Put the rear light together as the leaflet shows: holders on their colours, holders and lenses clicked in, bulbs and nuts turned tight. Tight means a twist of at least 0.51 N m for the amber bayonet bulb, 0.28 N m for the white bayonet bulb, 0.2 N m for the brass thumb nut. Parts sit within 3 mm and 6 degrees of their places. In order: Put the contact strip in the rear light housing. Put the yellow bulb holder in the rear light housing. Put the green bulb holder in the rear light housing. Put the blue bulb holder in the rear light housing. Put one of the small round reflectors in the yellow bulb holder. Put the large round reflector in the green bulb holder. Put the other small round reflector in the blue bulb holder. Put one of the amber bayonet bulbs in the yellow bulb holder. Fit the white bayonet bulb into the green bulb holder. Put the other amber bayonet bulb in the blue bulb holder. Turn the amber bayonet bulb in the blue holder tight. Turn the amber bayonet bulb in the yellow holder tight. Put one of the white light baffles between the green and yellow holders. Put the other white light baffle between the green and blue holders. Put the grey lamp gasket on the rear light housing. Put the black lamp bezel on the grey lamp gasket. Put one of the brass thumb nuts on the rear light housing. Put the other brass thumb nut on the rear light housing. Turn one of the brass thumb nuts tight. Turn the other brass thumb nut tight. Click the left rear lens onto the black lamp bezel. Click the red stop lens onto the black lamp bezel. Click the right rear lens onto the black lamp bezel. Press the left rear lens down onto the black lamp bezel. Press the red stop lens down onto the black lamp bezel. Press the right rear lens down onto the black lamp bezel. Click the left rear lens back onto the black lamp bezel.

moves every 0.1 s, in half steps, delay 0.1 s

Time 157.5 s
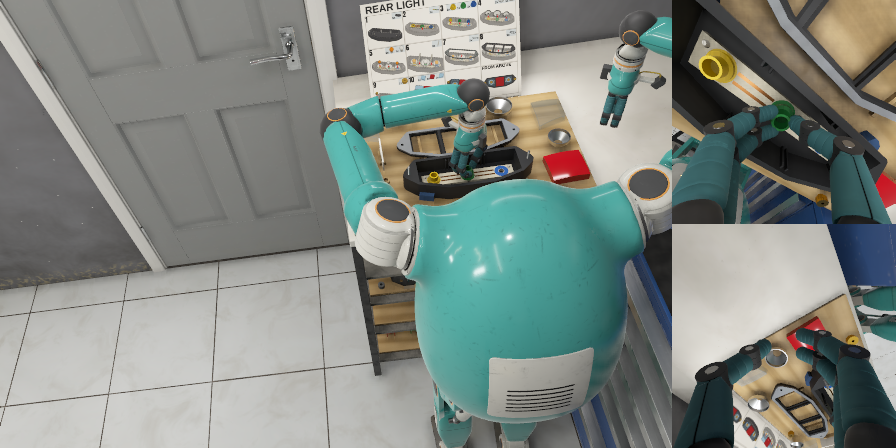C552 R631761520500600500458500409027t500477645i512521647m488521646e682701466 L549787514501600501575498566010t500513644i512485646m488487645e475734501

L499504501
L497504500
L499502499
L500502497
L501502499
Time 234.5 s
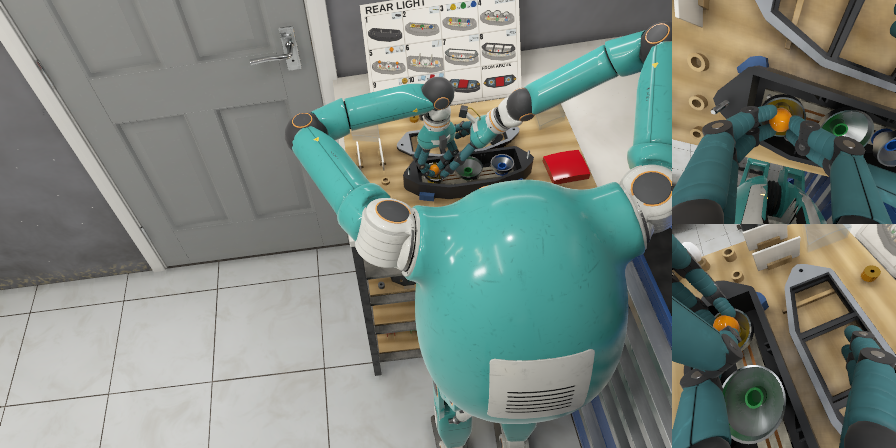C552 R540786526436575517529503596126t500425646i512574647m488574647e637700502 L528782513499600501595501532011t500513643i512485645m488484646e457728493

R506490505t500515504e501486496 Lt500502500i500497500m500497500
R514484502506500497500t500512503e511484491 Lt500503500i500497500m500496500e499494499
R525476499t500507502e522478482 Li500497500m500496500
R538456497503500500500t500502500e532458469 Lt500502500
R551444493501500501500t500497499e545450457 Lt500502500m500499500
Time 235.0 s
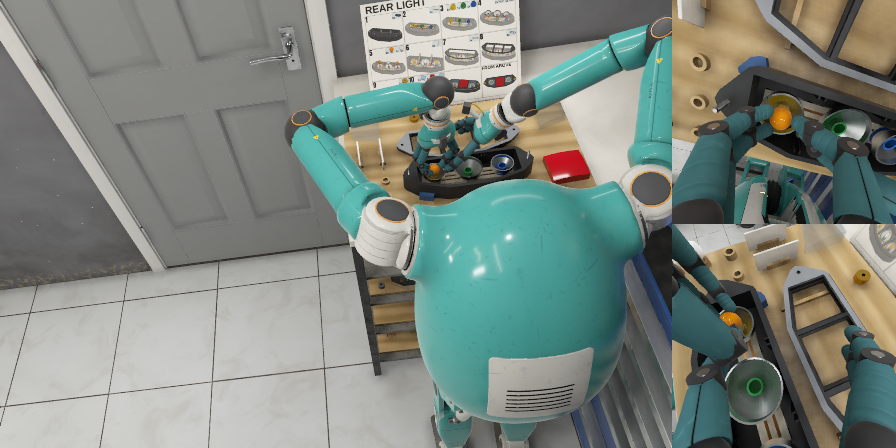C552 R543782526438576519529500596119t500438650i512574647m488574647e639695500 L528781513499600502595501532020t500517644i512480646m488480646e457726493

R565442492t500490497e572468449 Lt500503500i500499500m500499500
R578444493499500501500t500488497e596500444 L499500501t500504501i500499500m500499500
R589462493t500490497e607524441 L500486500t500504501i500498500m500498500
R599482494e604534436 L501470501t500503501
R602492494e591536432 L500462500t500502501m500499501
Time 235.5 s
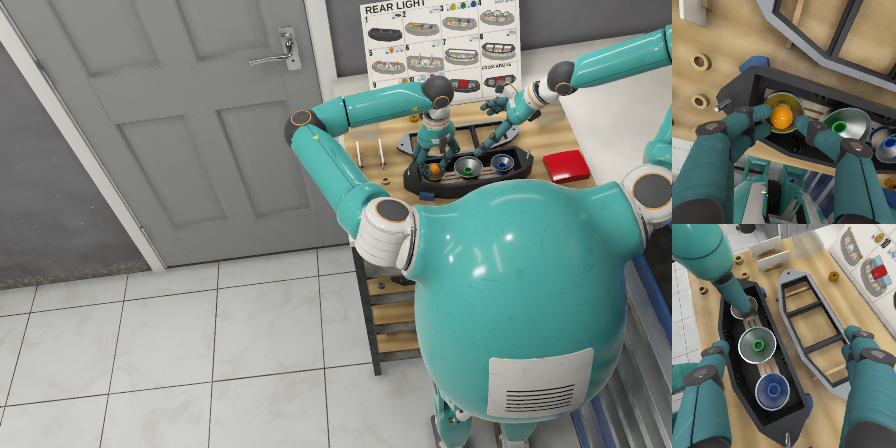C552 R562767524436575519529500596126t500427647i512574647m488574647e660690486 L528780512499600501595500532026t500521644i512478646m488478646e457726493

R602492494e581532425 L499462501t500502501
R603498495e568530424 L500480500
R603496498501500499500
R603496495
R603496495
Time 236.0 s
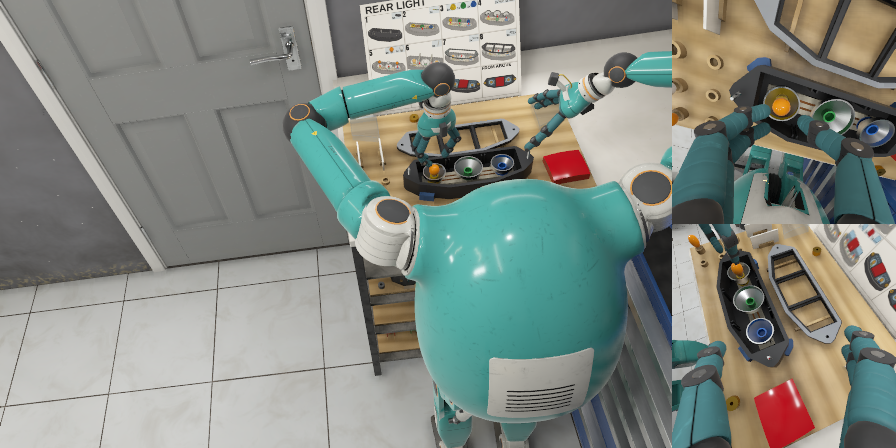C552 R591764522436575519529500596126t500425646i512574647m488574647e682698465 L529772512499600502595500532030t500524645i512477646m488477647e457721493

R603494495500500497500
R603494495
R602496497
R596496497499500499500
R578496496
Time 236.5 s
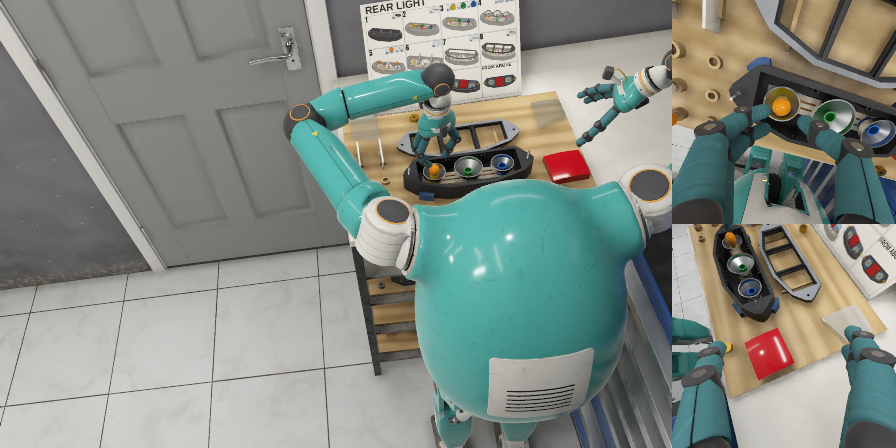C552 R619762520437575520529499596126t500425646i512574647m488574647e691702445 L528773512499600501595500532030t500524646i512477646m488477647e457722493

R558498497
R531500499
hold
hold
hold
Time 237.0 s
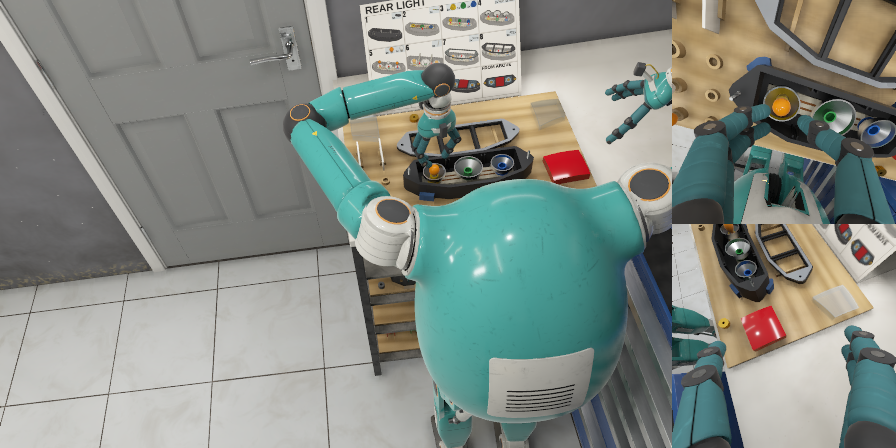C552 R632761519437575519529499596126t500425646i512574647m488574647e692703439 L528773512499600501595500532030t500524646i512477646m488477647e457722493

L480500495t500502500i500498501m500498500
L459500489
L436502484499500499500
L420502480i500499500
L412502477
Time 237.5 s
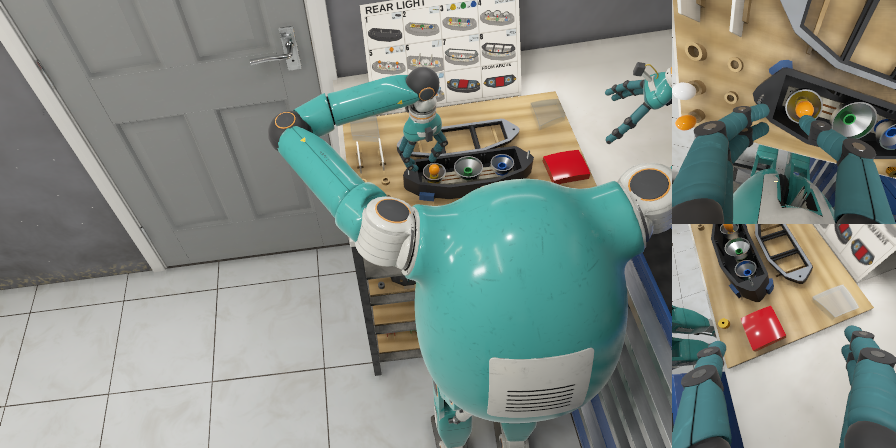C552 R632761519437576519529499596126t500425646i512574647m488574647e692703439 L518773510499600501595500532033t500526646i512476647m488476647e449721488

L410502476
L407500476499498499500
L410502476
L414508477497500500500
L423518480
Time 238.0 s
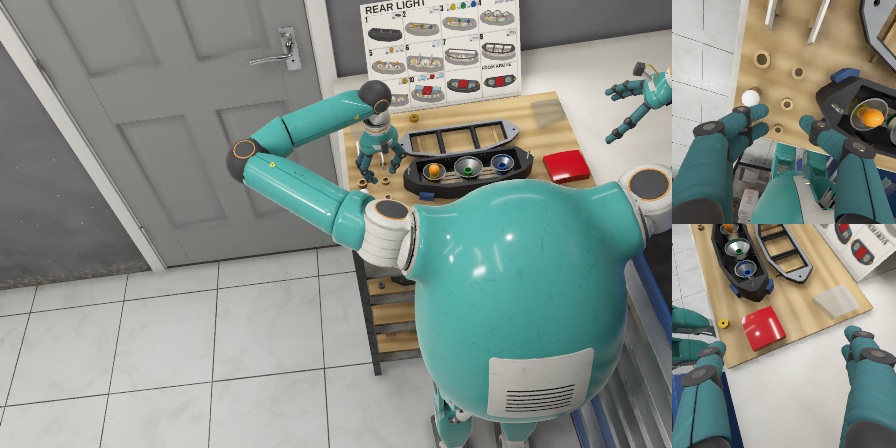C552 R632761519437576519529499596126t500425646i512574647m488574647e692703439 L493773503500600501594499533034t500526646i512475647m488475647e430719467

L451530487
L479536494
L494526500
hold
hold
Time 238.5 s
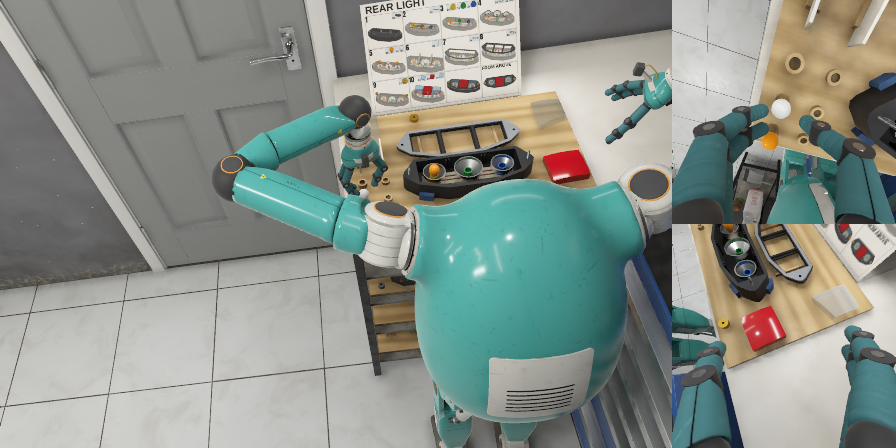C552 R632761519437576519529500596126t500425646i512574647m488574647e692703439 L484780501500600500595500533034t500526646i512475647m488475647e424718457

hold
hold
L500500500
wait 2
L497514500501500499500
L496528502e498500496
L497532500e500504500
L500524503
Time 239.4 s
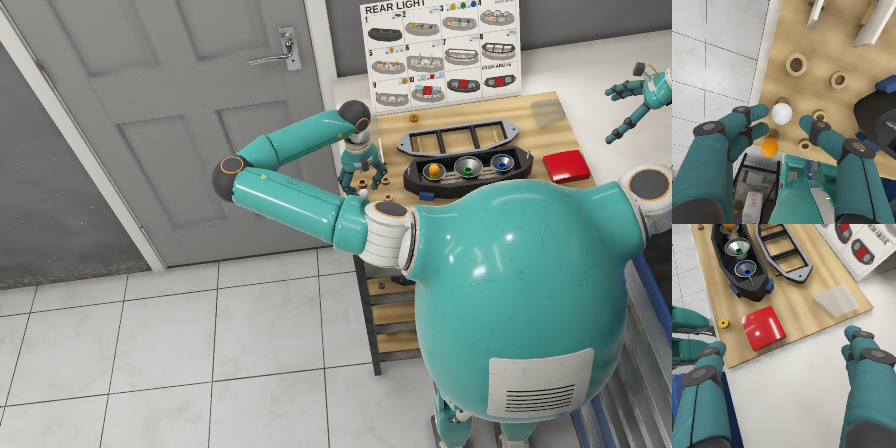C552 R632761519437576519529499596126t500425646i512574647m488574647e692703439 L483784501500600500595500533034t500526646i512475647m488475647e423719456

L500514500
L500504500
hold
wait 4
Lt500491500i500505500m500506500
Lt500490500
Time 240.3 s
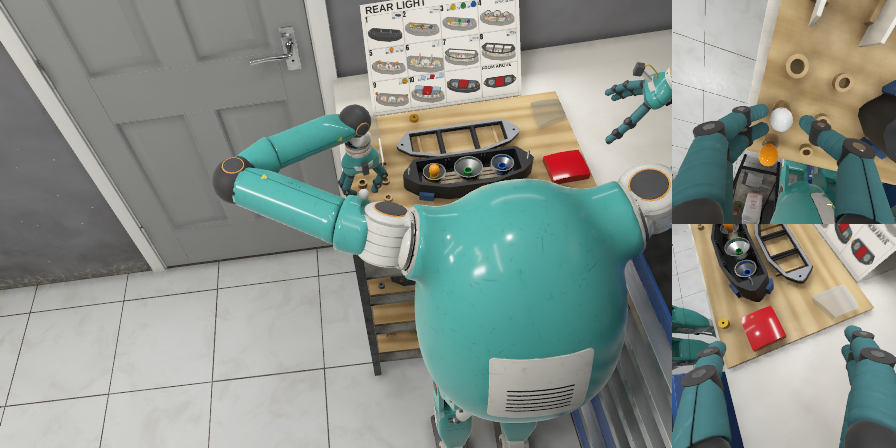C552 R632761519437576519529500596126t500425646i512574647m488574647e692703439 L483786501500600500595499533033t500526646i512475647m488475647e423720457

Lt500495500i500505500m500506500
Lt500496500i500506500m500506500
Li500506500m500505500
Lt500497499i500502499m500502499
Lt500491496i500506497m500506497
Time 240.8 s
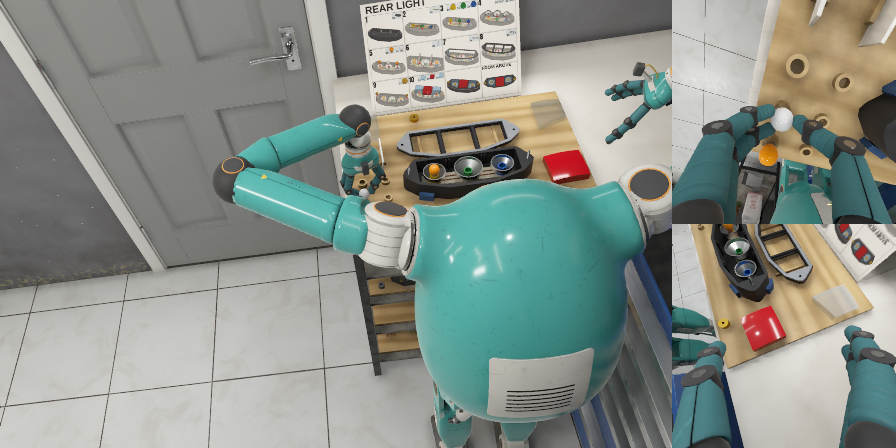C552 R632761519437576519529500596126t500425646i512574647m488574647e692703439 L483786501500600500595499533018t500517646i512483647m488483647e423720457

Lt500485494i500509496m500510496
hold
Lt500485494i500511496m500512496
hold
hold
L500484500t500487494
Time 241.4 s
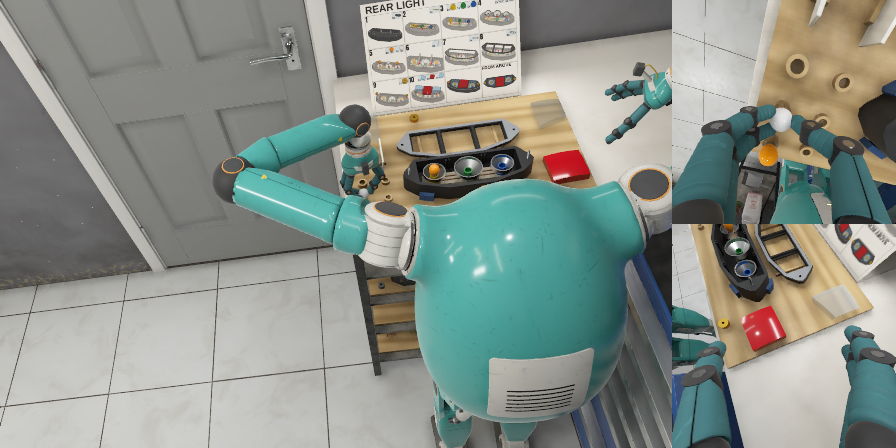C552 R632761519437576519529500596126t500425646i512574647m488574647e692703439 L483786501500600500595499533014t500515645i512483646m488484646e423720457

L500468500
L499450501t500487495i500510497m500511496
L503440503
L524438506500498500500
L548444510500494500500t500488495
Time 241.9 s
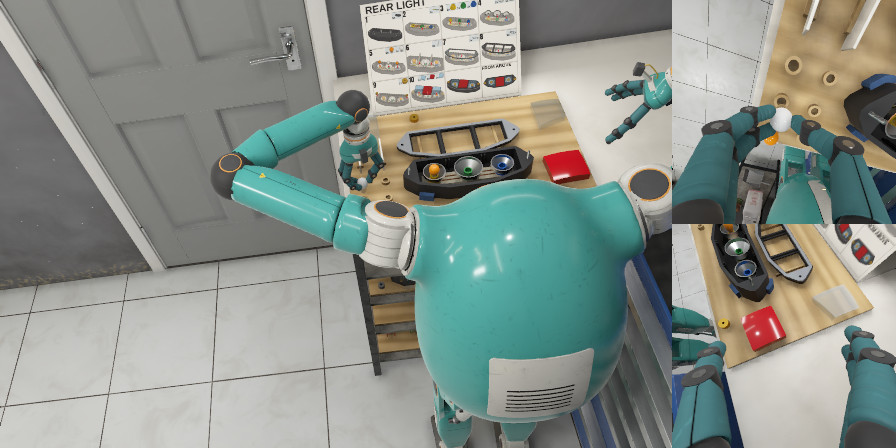C552 R632761519437576519529499596126t500425646i512574647m488574647e692703439 L484775501500600501594499533014t500515645i512483646m488484646e424716456

L576464516499490501500
L597488519499490501500i500509497m500510497
L605500522500488500500t500489496m500509497
L608502522500488500500e579508591
L608500522500488500500t500490496
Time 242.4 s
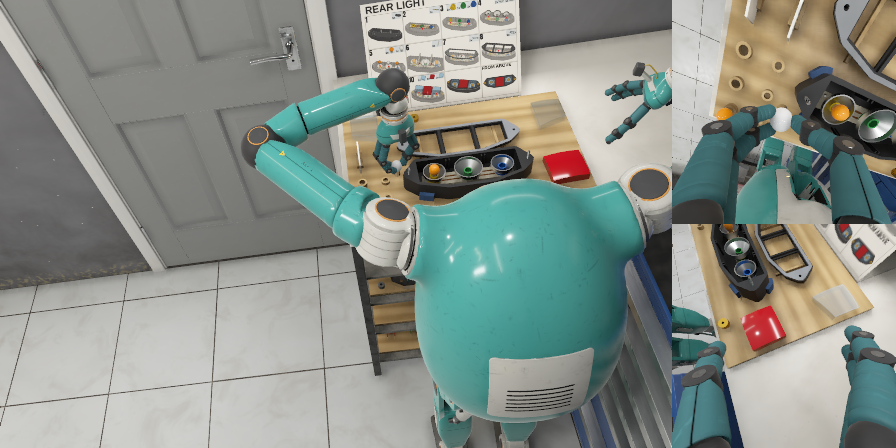C552 R632761519438576519529500596126t500425646i512574647m488574647e692703439 L508768506500600500591500542014t500515645i512483646m488484646e437718476

L608500522500488500500i500508497
L605498522500488500500
L605502519500488500500t500490496m500508497
L604508521501488499500
L594516519501488499500
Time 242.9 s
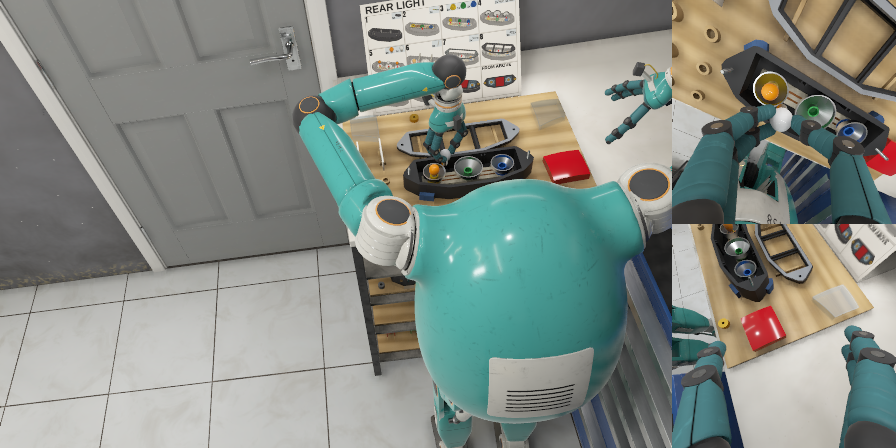C552 R632761519438576519529500596126t500425646i512574647m488574647e692703439 L537769512500600499585501552014t500515645i512483646m488484646e462719496

L563532512
L528542505
L506532500
hold
hold
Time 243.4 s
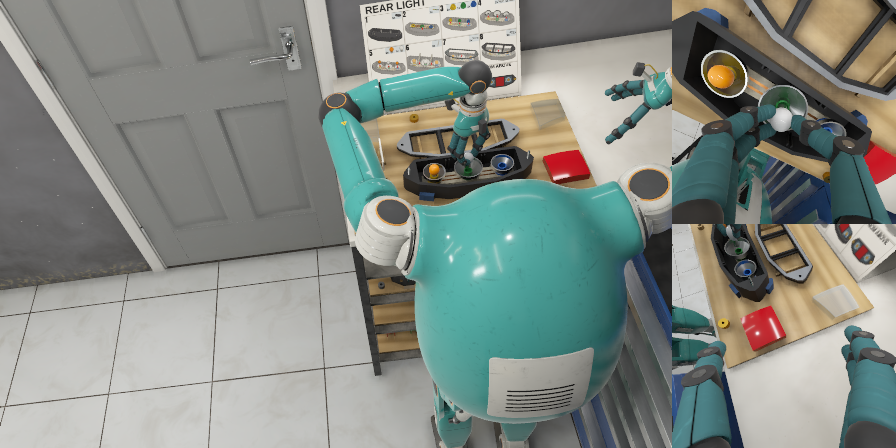C552 R632761519438576519529500596126t500425646i512574647m488574647e692703439 L549776514500600500583500555014t500515645i512483646m488484646e476724501

hold
hold
hold
L501506499503498500500
L504512498
L504514498503500500500
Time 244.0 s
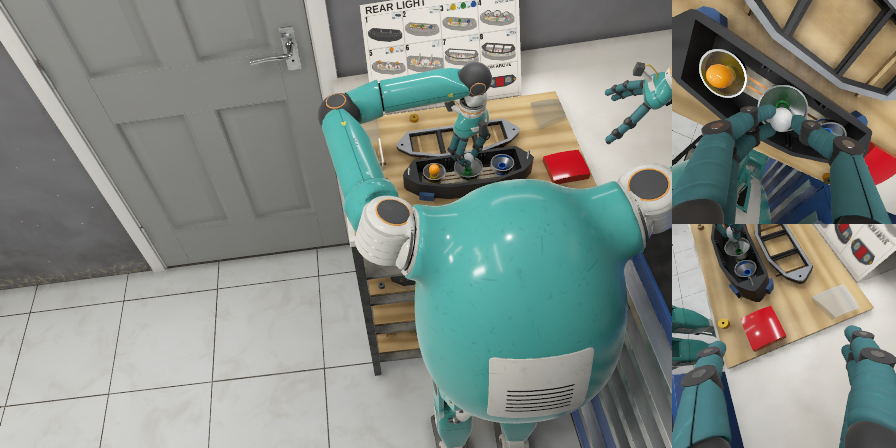C552 R632761519437576519529500596126t500425646i512574647m488574647e692703439 L549777514500600501583499556014t500515645i512483646m488484646e475724501

L501512499
L500510500
L500508500
hold
hold
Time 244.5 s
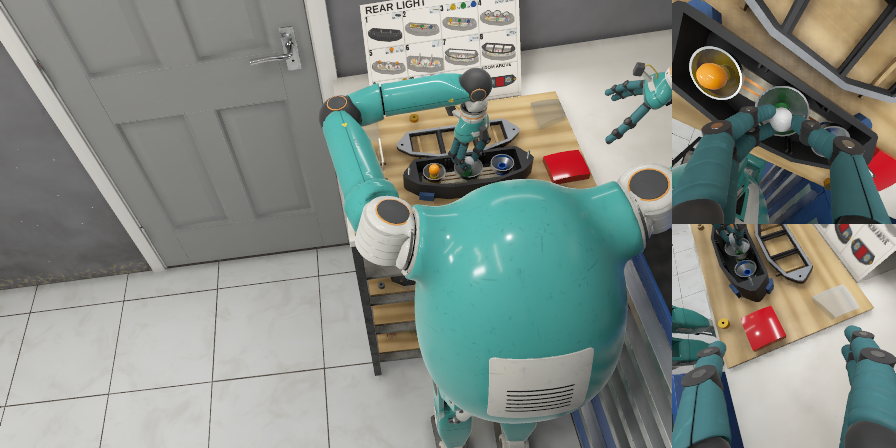C552 R632761519437576519529500596126t500425646i512574647m488574647e692703439 L549780514500600502583499556014t500515645i512483646m488484646e476726501

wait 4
L500506500
L500512500
L500514500
L500512500
L500510500
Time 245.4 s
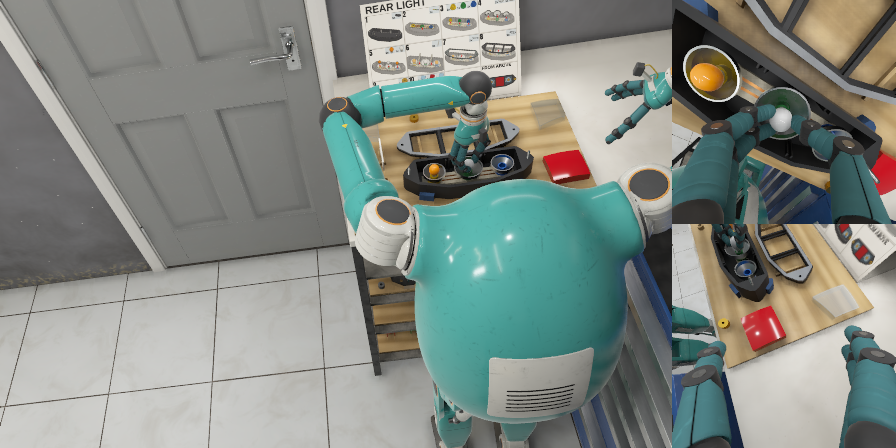C552 R632761519437576519529500596126t500425646i512574647m488574647e692703439 L549782514501600502583499556014t500515645i512483646m488484646e476727501

L500512500
Lt500489495i500509497m500510497
Lt500488495i500510497m500511497
Lt500487494i500511496m500512496
Lt500486494i500512496m500513496
Lt500482492i500515495m500516494
Lt500473485i500523491m500524490
Lt500470482i500525489m500526488
L500512500i500525489
L500514500500506500500
L500514500500530500500
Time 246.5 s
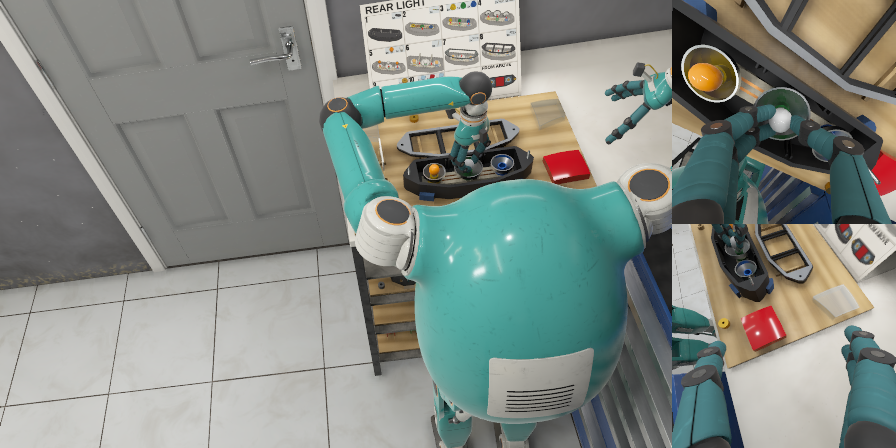C552 R632761519437576519529500596126t500425646i512574647m488574647e692703439 L550782514501600502583498555012t500513644i512483646m488485646e476727501

L500514500499558499500
L500512500499570499500
L500512500499572499500
L500512500500574500500
L500512500500574500500
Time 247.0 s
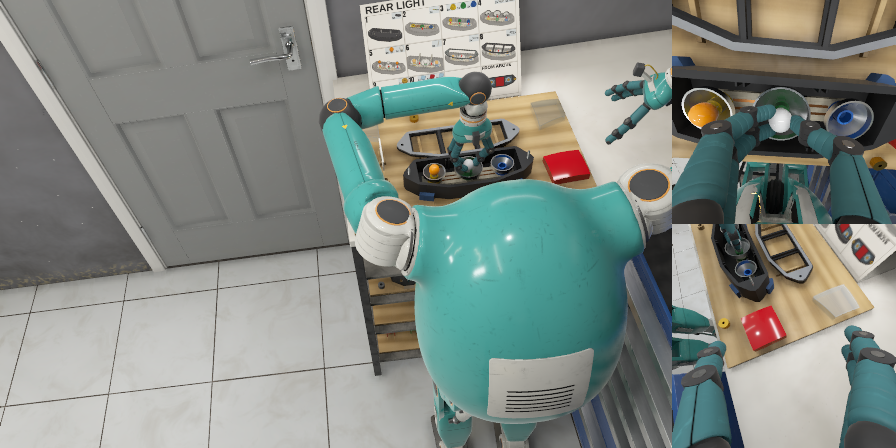C552 R632761519437576519529500596126t500425646i512574647m488574647e692703439 L550782514501600501600499503012t500513644i512483646m488485646e475727501

L500512500499574499500
L499512501499570499500
L500510503500542497500
L500510503499516499500
hold
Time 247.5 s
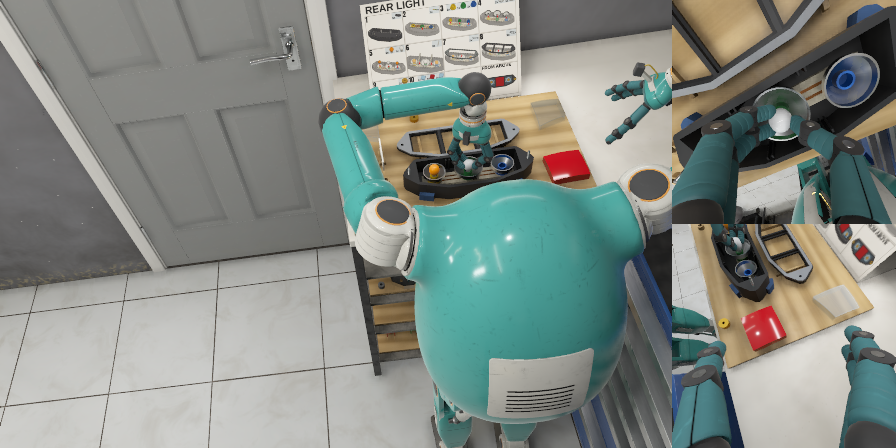C552 R632761519437576519529499596126t500425646i512574647m488574647e692703439 L549782514501600501588499452012t500513644i512483646m488485646e475727501

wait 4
L501514501
L501516501
L500520500
L500522500500502500500
L500522500499514499500
L500522500499526499500
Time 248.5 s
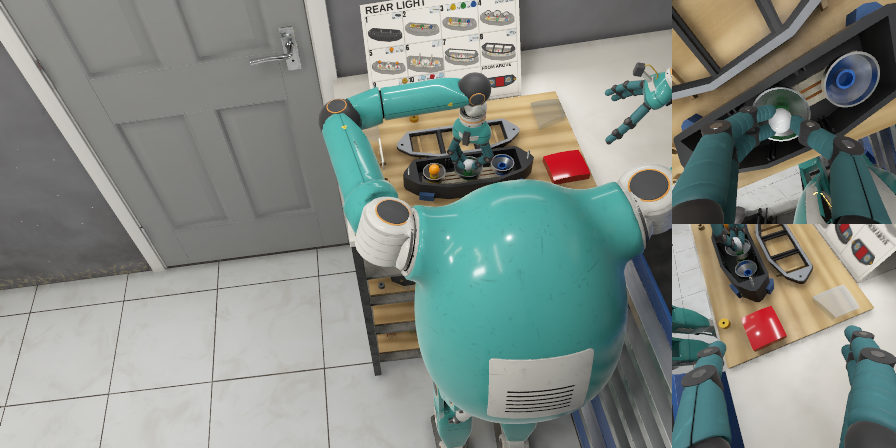C552 R632761519437576519529499596126t500425646i512574647m488574647e692703439 L549783513501600501587500451012t500513644i512483646m488485646e475727501

L500522500499532499500
L501522501499534499500
L501522501497534500500
L501520501497534500500
L501520501499534499500
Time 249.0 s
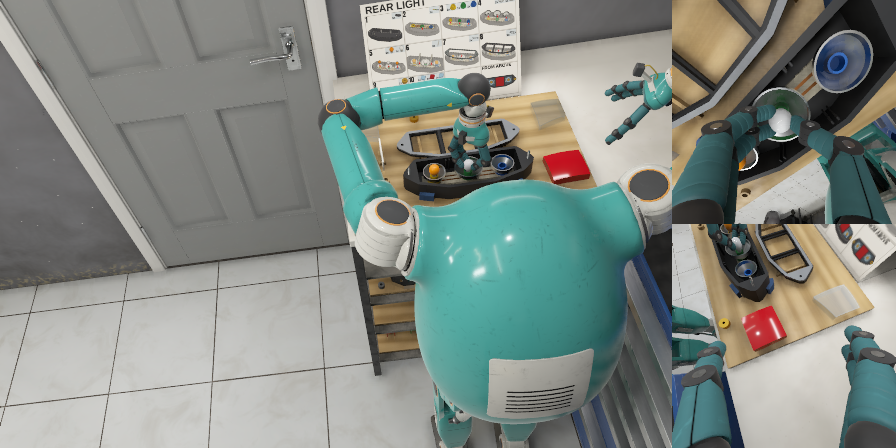C552 R632761519438576519529500596126t500425646i512574647m488574647e692703439 L549783513501600501571500429012t500513644i512483646m488485645e475728501

L501520501499534499500
L501522501499534499500
L501522501499532499500
L501520501497520500500
hold
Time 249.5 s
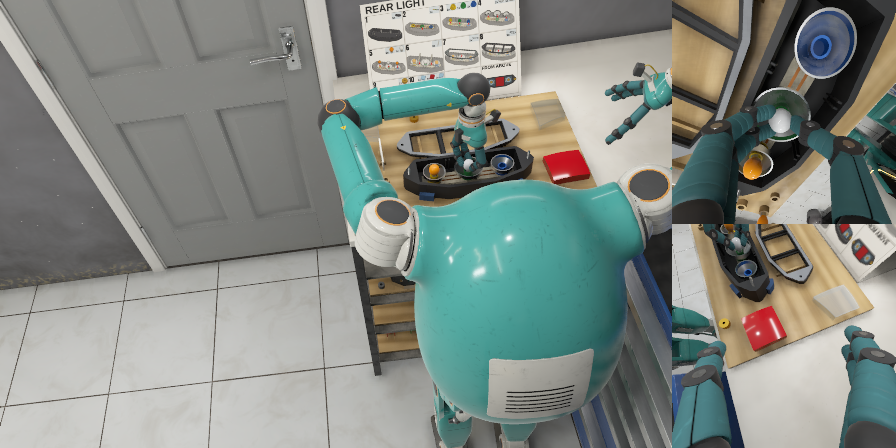C552 R632761519438576519529499596126t500425646i512574647m488574647e692703439 L549783513502600501547500412012t500513644i512483646m488485645e475728501

hold
hold
hold
hold
L501522501499514499500
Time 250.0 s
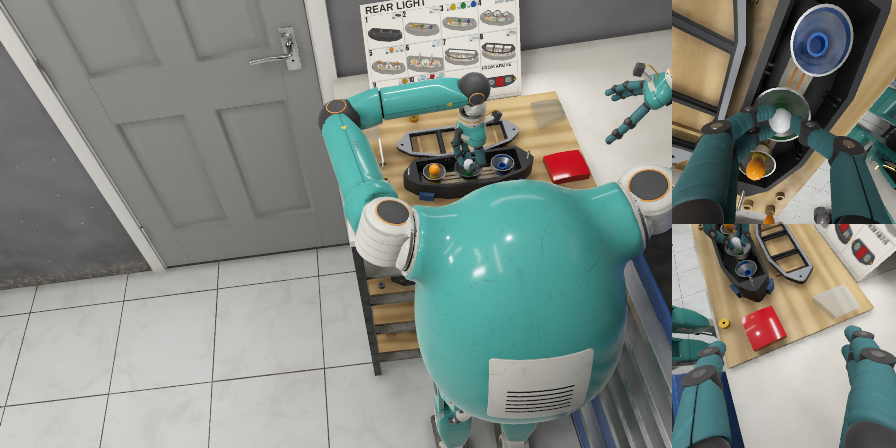C552 R632761519438576519529499596126t500425646i512574647m488574647e692703439 L549783513501600500545500411012t500513644i512483646m488485645e475728501

L500522500499526499500
L500522500499530499500
L501522501497528500500e500504500
L501522501497518500500
hold
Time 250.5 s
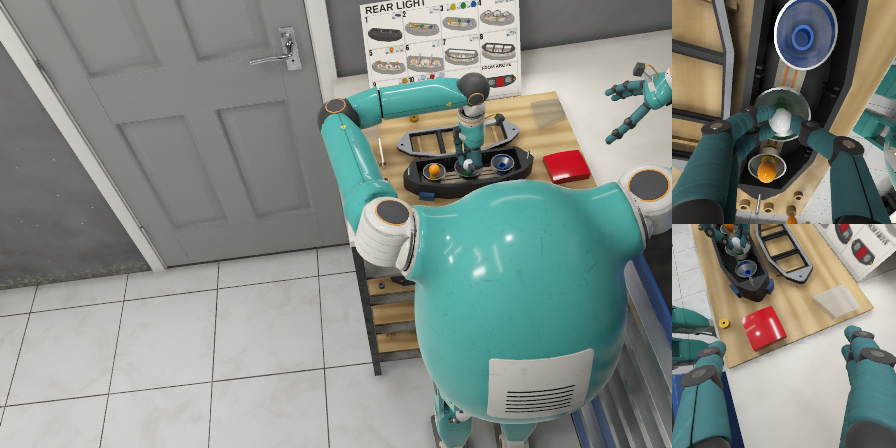C552 R632761519438576519529499596126t500425646i512574647m488574647e692703439 L549783513501600500526500403012t500513644i512483646m488485645e475727501

hold
R478504509500494500500
R452506516500488500500
R429508524500484500500
R412508527499480501500e473486582
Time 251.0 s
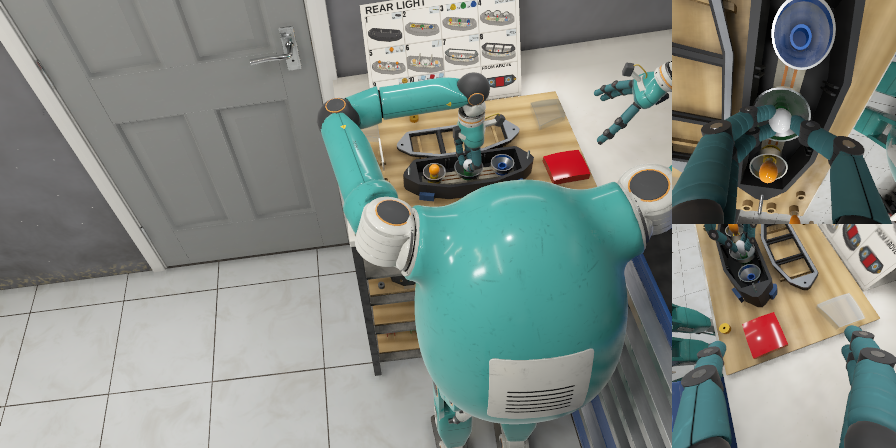C552 R625762521437576516523499597126t500425646i512574647m488574647e691703444 L549783513501600500525500403012t500513644i512483646m488485645e475727501

R402510529499476501500
R401508530500476500500
R402512529500476500500
R399510529500476503500
R398510530500476503500e436498588
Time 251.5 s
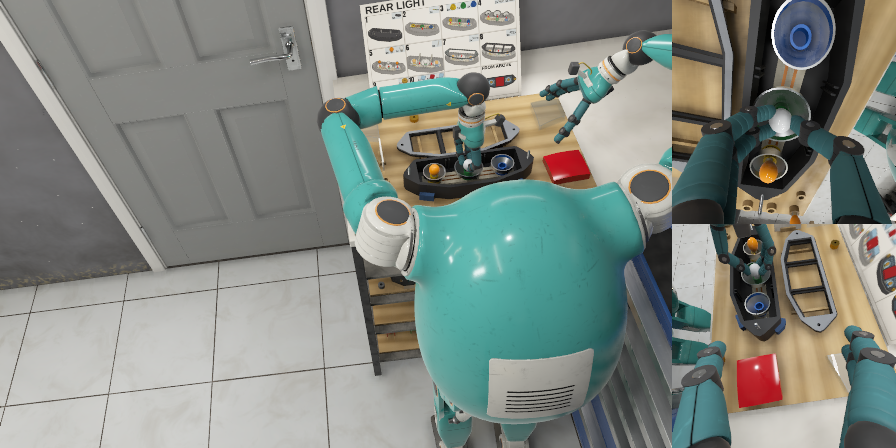C552 R598764528434575500501500600126t500425646i512574647m488574647e681700468 L549783513501600500525500403012t500513644i512483646m488485645e475727501

R399512529499478501500
R400512527500478500500
R405516526500478500500e432534573
R417524518500484503500e443540559
R431538509500490503500e456544544
